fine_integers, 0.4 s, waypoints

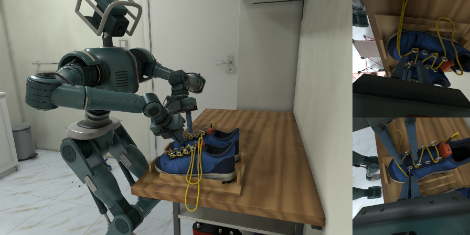R 432 -161 93, 19 63 -75, 97 1 25, 4. L 428 -99 107, 25 -30 -92, 96 1 26, 30. Base. Camera 802 -1015 435, -39 88 -27, 92 40 -3
43227,-16128,9318,-17948,-19952,-9175,372,42814,-9905,10716,19641,19033,-412,3039,0,0,0

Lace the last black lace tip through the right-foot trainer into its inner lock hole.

43413,-15986,9060,-17952,-19952,-9186,24,42954,-10039,10718,19629,19023,-411,1039,-1,-7,0
